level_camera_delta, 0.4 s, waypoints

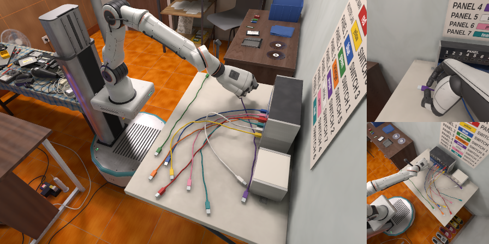R 249 651 814, 31 86 41, 86 -7 -50, 0, tips 24 52 154, 26 81 156, 9 64 89, -15 61 79, -31 59 72. Base. Camera 698, -4 73 68, 100 5 0

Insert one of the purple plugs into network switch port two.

R481496469499556503500t502513494i502488493m500500500r500500500l501499501 B500500500
